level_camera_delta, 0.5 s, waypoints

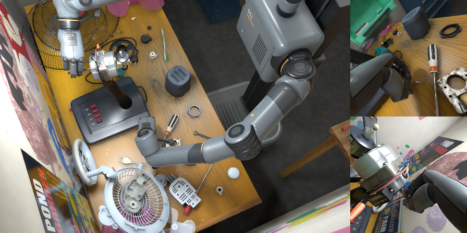R -280 986 555, -18 94 -29, 23 -24 -94, 1, tips 17 36 123, 24 53 124, 6 53 124, -14 43 56. L -51 1348 478, -1 100 0, 11 0 -99, 0, tips 17 -40 107, 24 -51 109, 6 -44 69, -13 -41 61. Base. Camera 1384, 3 93 38, 100 -4 0

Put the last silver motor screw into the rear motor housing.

R501499500500500500499t505530486i499489495m500483490r500500500 L498522506500500500503t501508500i501491500m500500505r500501505 B500500500
